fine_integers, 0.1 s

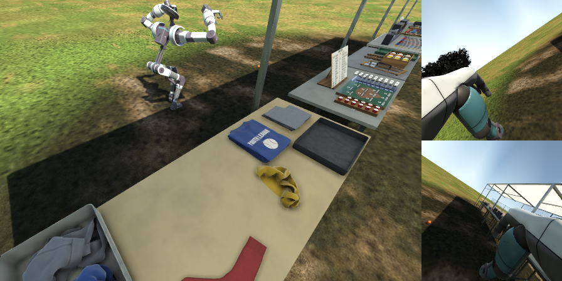R 636 -442 1207, 46 -21 -87, 78 -38 50, 50, tips 21 10 153, 21 106 155, 9 54 93. L 637 444 1206, 45 22 -87, -79 -37 -50, 50, tips 21 -10 153, 21 -106 154, 9 -54 93. Base. Camera -1612 -2216 1615, 56 48 -68, 65 -76 1
63565,-44244,120683,22630,14268,3954,4976,2114,996,15336,2144,10604,15462,876,5420,9278,63701,44408,120644,-22540,14335,-3755,5007,2122,-978,15337,2097,-10639,15443,867,-5411,9260,0,0,0

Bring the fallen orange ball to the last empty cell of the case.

63580,-44198,120693,22622,14264,3959,4976,2114,996,15336,2144,10604,15462,876,5420,9278,63715,44461,120620,-22539,14332,-3769,5007,2122,-978,15337,2097,-10639,15443,867,-5411,9260,6649,-60,2
